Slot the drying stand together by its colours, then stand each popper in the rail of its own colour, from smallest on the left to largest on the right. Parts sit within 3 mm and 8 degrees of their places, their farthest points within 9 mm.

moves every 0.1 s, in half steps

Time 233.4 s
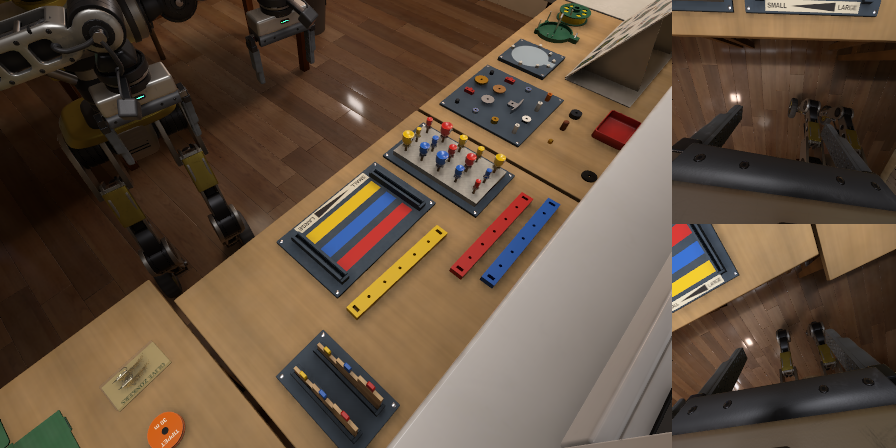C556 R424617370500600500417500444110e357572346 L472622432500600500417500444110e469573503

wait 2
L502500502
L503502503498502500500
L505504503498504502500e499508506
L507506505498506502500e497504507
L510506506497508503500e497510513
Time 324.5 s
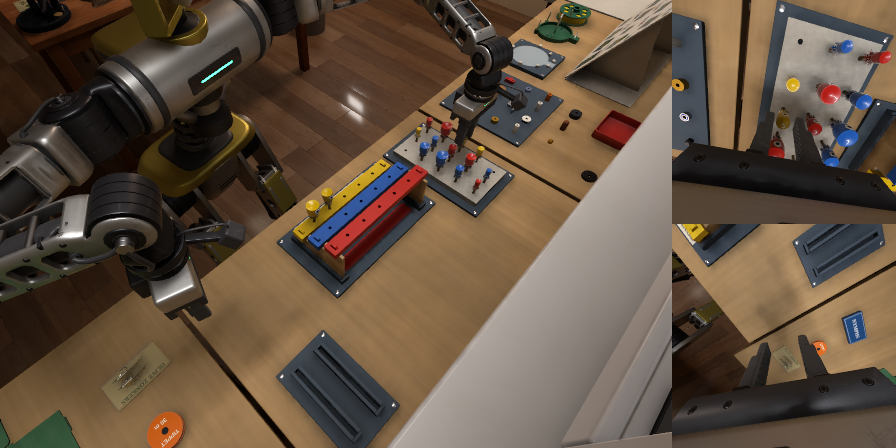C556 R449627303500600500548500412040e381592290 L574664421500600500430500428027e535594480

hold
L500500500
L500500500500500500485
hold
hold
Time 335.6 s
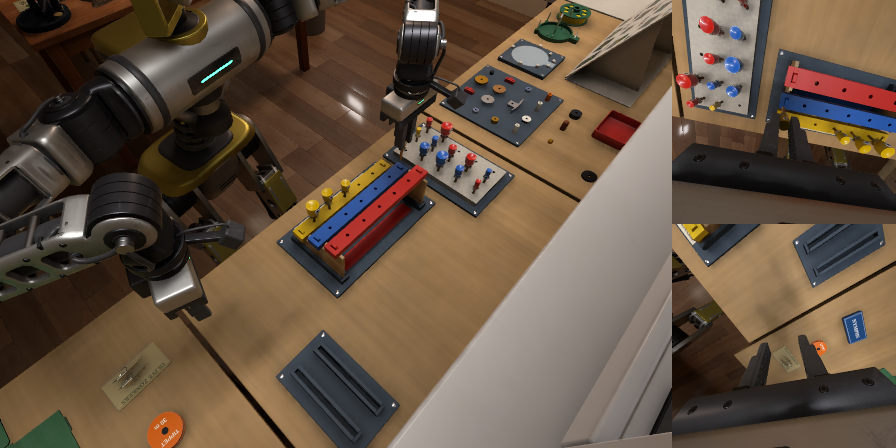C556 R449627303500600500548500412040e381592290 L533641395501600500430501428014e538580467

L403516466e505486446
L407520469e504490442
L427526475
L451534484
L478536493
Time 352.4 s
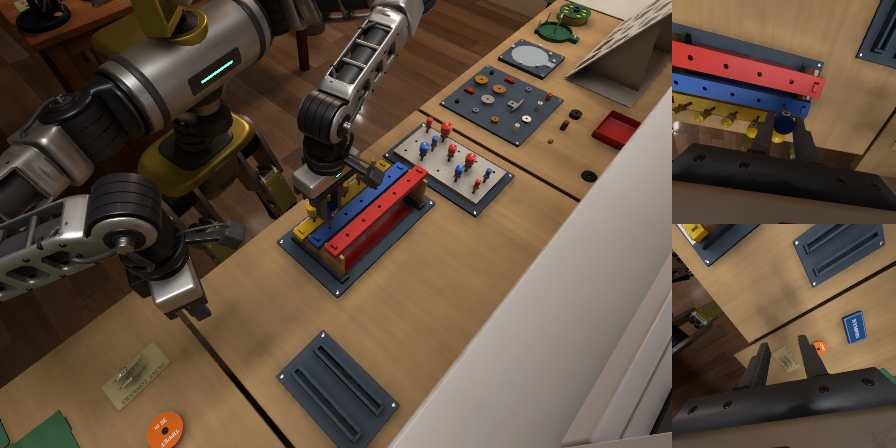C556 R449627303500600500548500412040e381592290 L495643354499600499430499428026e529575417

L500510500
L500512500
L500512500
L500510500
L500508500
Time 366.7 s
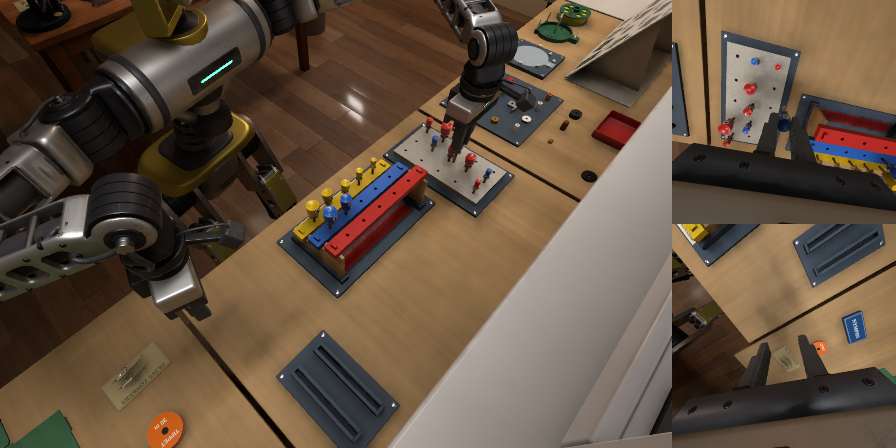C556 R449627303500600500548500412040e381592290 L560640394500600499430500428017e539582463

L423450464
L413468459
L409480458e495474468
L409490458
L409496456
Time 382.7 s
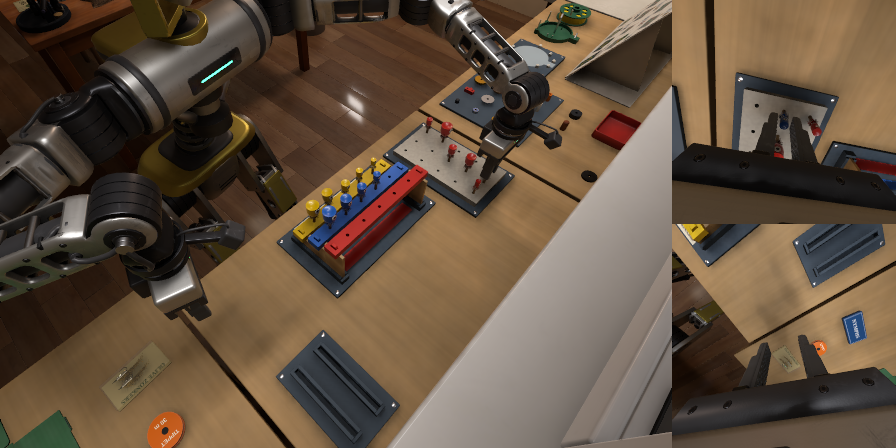C556 R449627303500600500548500412040e381592290 L585667396500600500430500428011e541595451

L500500500
hold
hold
L500500500500500500496
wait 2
L500480500
L498458498
L485440497
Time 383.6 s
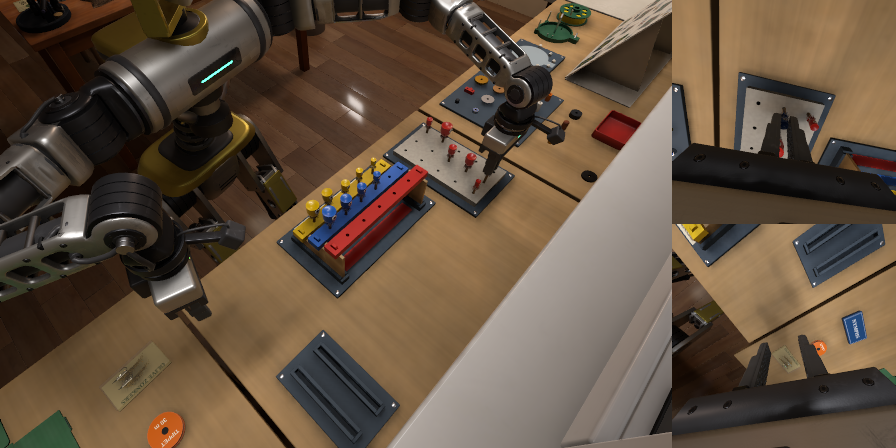C556 R449627303500600500548500412040e381592290 L585662396500600500430500428011e541593452

L468434495e494460522
L443434492
L420440489
L407448487
L403452486
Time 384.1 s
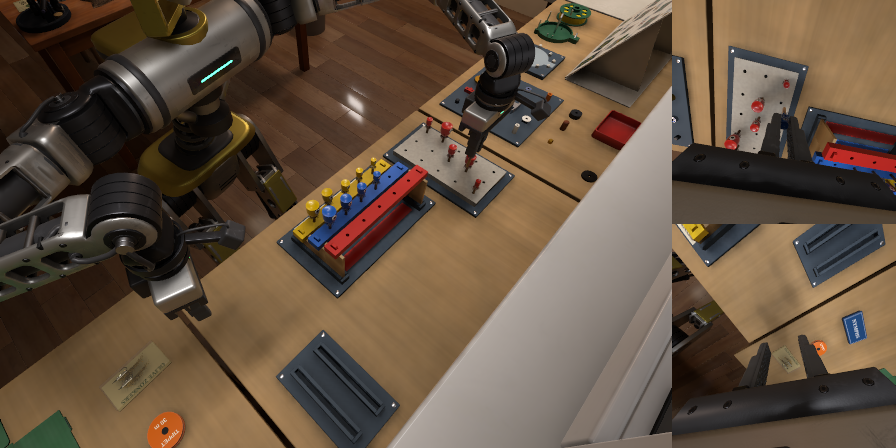C556 R449627303500600500548500412040e381592290 L567645394501600500430501428011e539583460

L401456485e491470514
L398460483e491470506
L400466483e492472500
L402474484
L405492486
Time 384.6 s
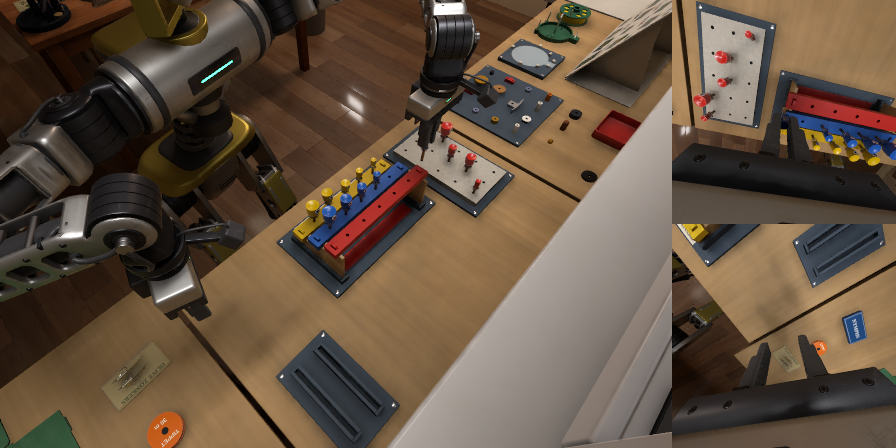C556 R449627303500600500548500412040e381592290 L543636390501600500430501428011e537575461

L413512486
L443532490
L474544495
L492544500
L498534500
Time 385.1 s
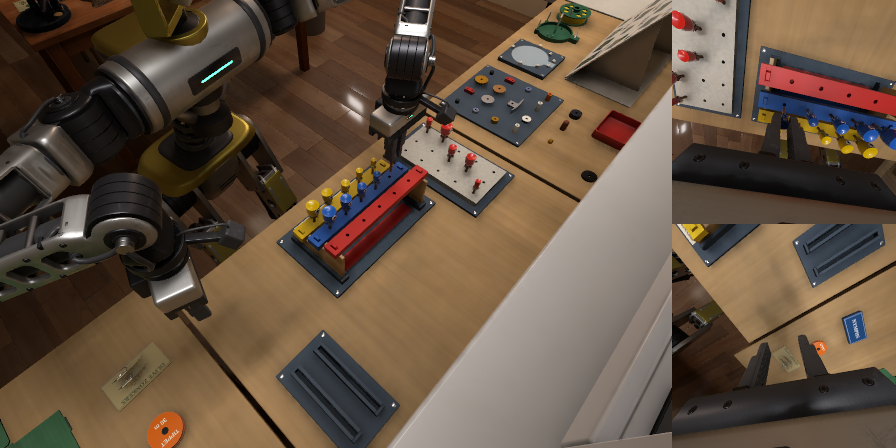C556 R449627303500600500548500412040e381592290 L527643387500600500430500428011e538577457

L500518500
hold
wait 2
L500500500
L500504500500500498500
L500506500
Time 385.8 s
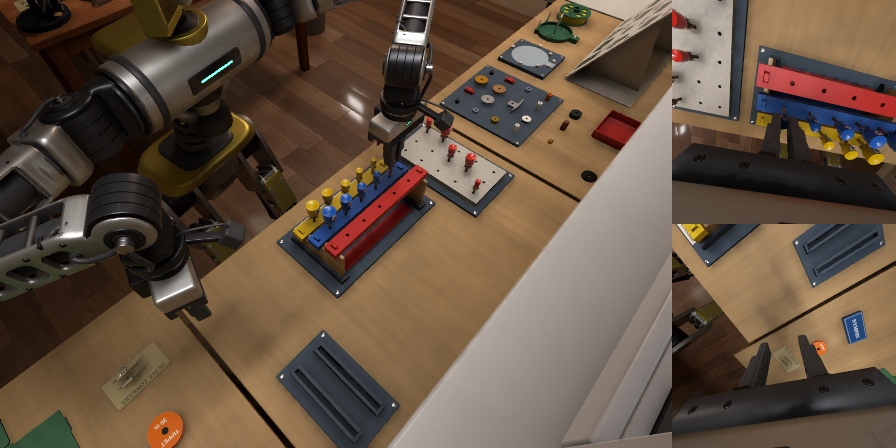C556 R449627303500600500548500412040e381592290 L527646387500600500430500428011e538578457

L500508500
L500510500
L500512500
L500510500e499496496
L500510500
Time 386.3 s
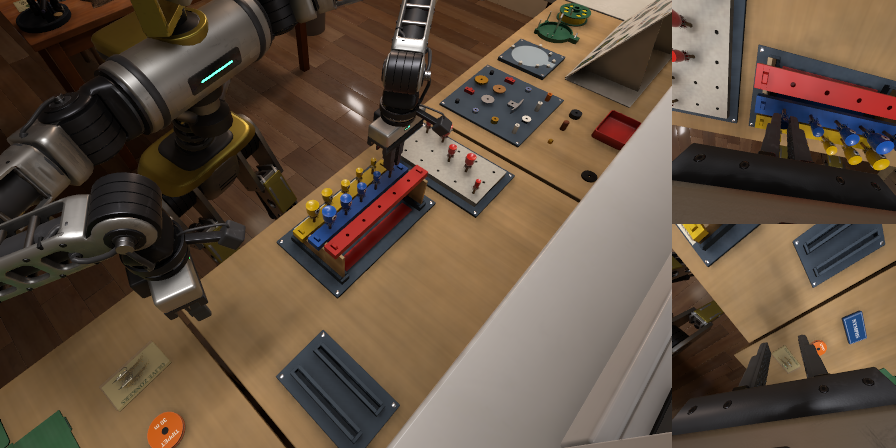C556 R449627303500600500548500412040e381592290 L527649387501600500430501428011e539579457

L500508500
hold
hold
L500500500500500500510
L500500500500500500504
hold
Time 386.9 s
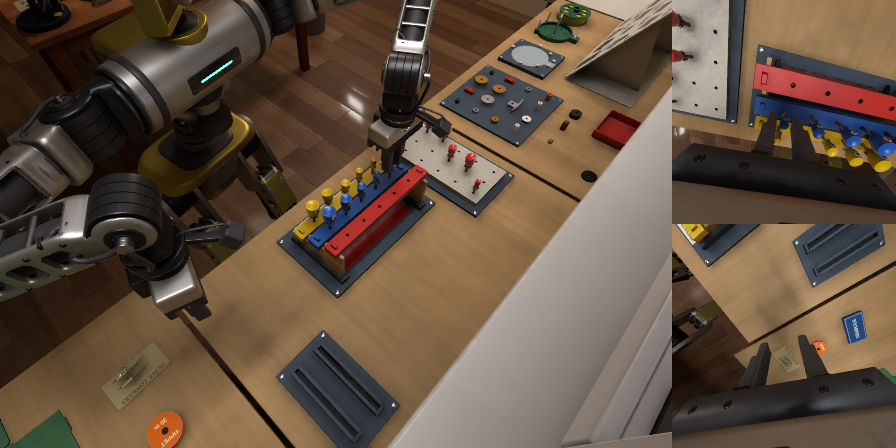C556 R449627303500600500548500412040e381592290 L527650387501600500430501428020e539579457

hold
hold
hold
hold
L500480500500500500506
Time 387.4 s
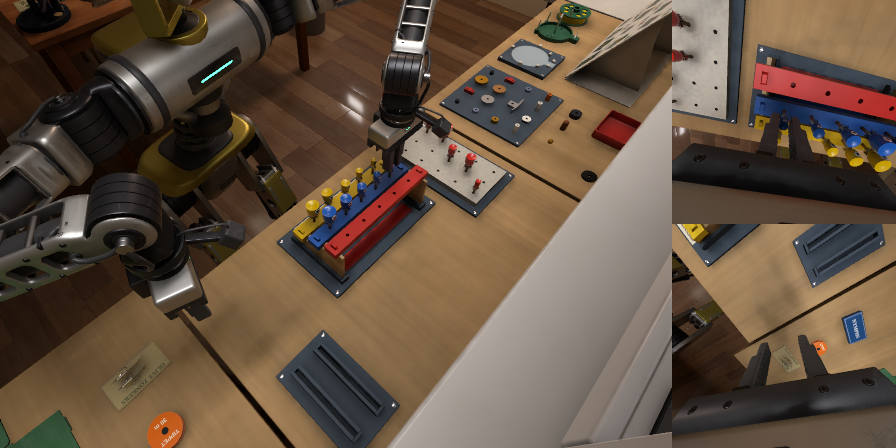C556 R449627303500600500548500412040e381592290 L527650387501600500430501428015e539579457

L502462502
L511460514
L525468529500500500515
L546484549
L564504568
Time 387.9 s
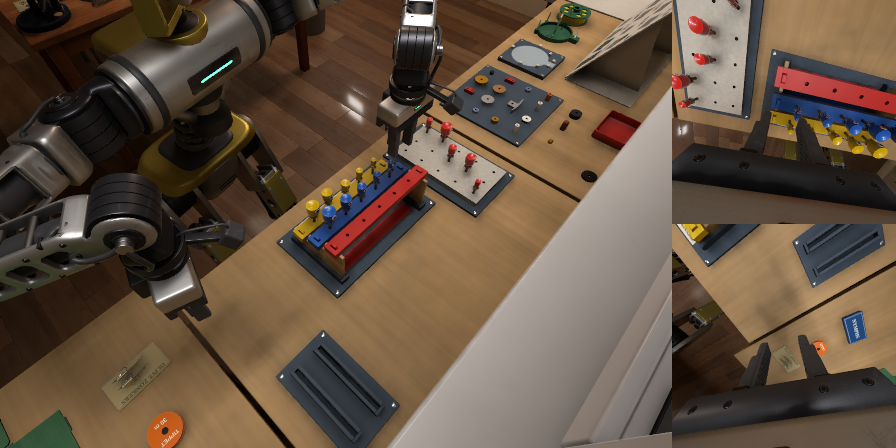C556 R449627303500600500548500412040e381592290 L532641393501600500430500428036e537578465

L572516578e486522577
L570520579
L570522577
L568526577
L568526575
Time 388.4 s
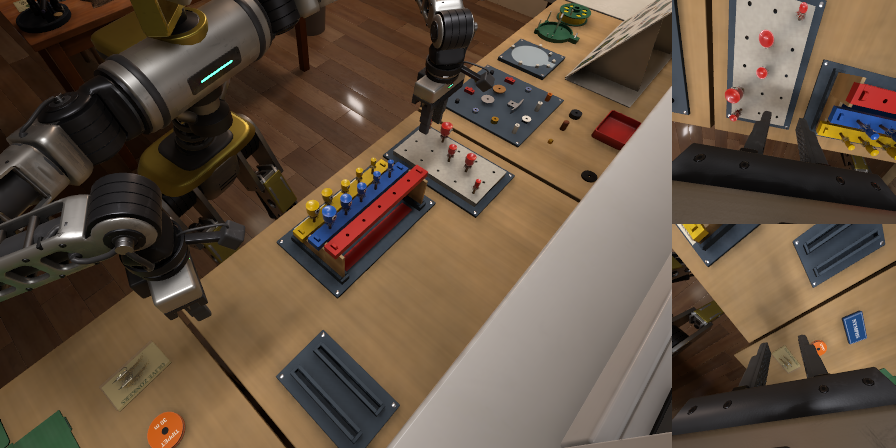C556 R449627303500600500548500412040e381592290 L550646413501600500430500428036e532585485

L564528570
L556530561500500502500
L548532551e490510519
L529534531
L510532510
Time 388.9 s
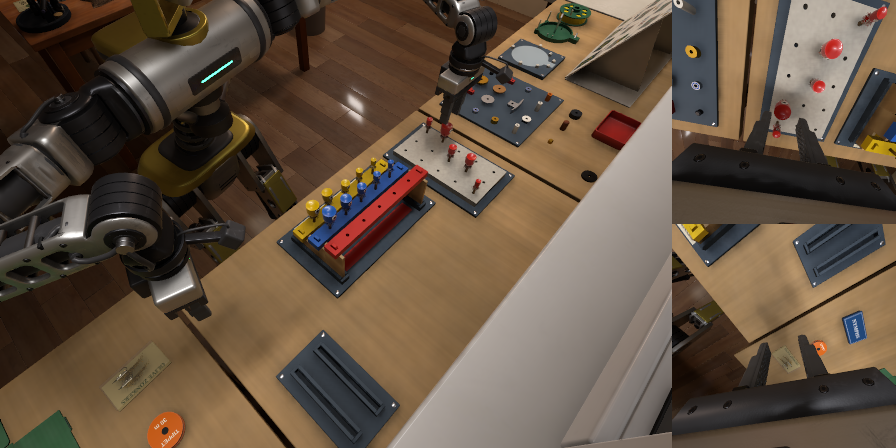C556 R449627303500600500548500412040e381592290 L565654430499600500430499428036e529590492

L500522500
hold
hold
hold
hold
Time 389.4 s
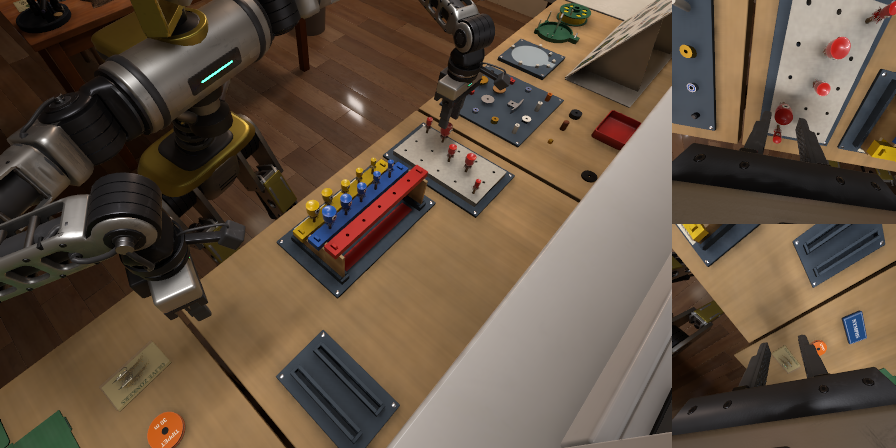C556 R449627303500600500548500412040e381592290 L566658430500600500430500428036e529591492

L500510500
L500522500
L500528500
L500526500500500498500
L500516500
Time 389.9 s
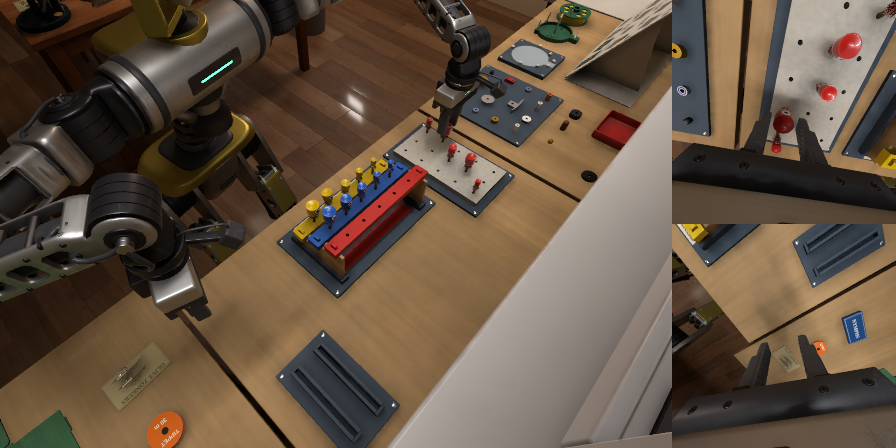C556 R449627303500600500548500412040e381592290 L566664430500600500430500428036e530592491

hold
hold
L500500500500500500485
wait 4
L500500500500500500492
hold
hold
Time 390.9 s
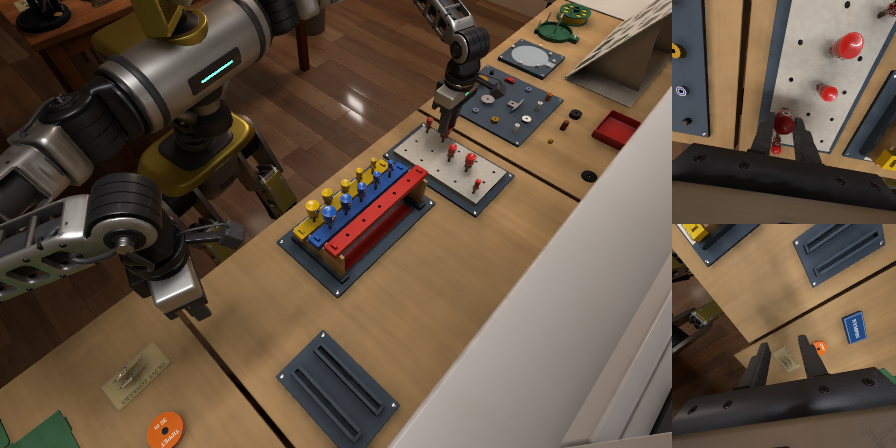C556 R449627303500600500548500412040e381592290 L566664430500600500430500428026e530592491

L500480500
L498458498
L492436490
L483424477
L468428456e508468480
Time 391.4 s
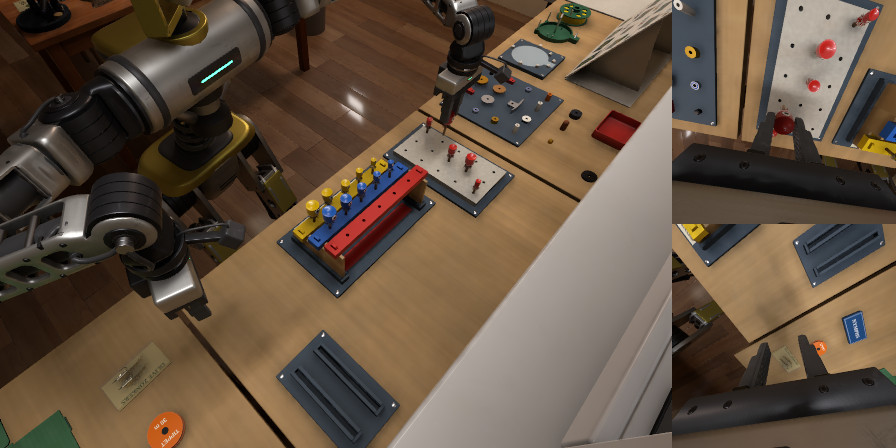C556 R449627303500600500548500412040e381592290 L564651428501600500430500428026e529590491

L453442436
L445454426
L442464422
L442472421
L439476419e516466433
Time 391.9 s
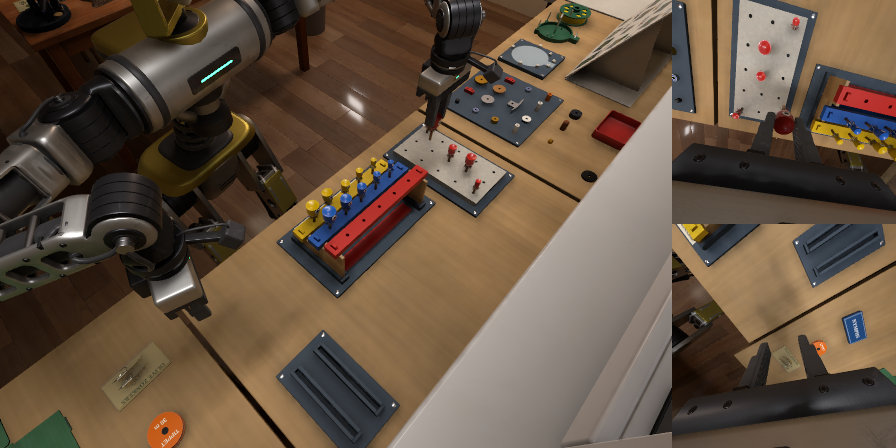C556 R449627303500600500548500412040e381592290 L549639408501600500430501428026e534581479

L439480417e513464428
L439480417e512472422
L439484417e507474421
L439486417e502476416
L441486419e498478415
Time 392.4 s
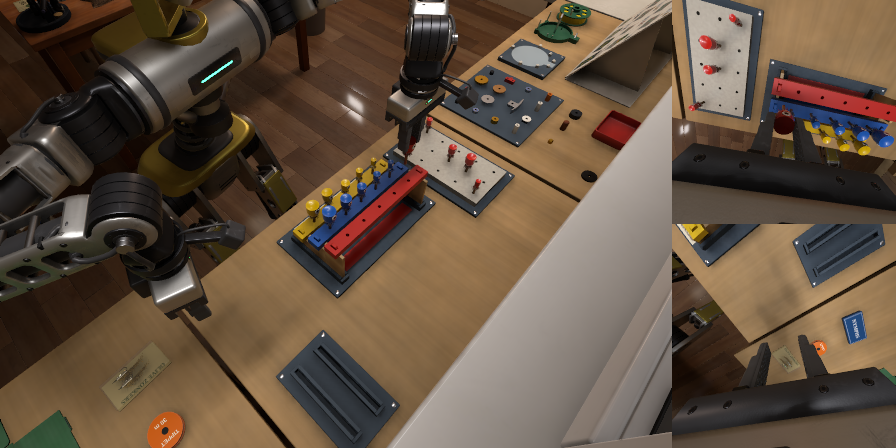C556 R449627303500600500548500412040e381592290 L532634385501600500430501428026e537573457

L441486419e492480414
L442488421e487484413
L442488421e481486414
L442490422e475488415
L442494422e472494418
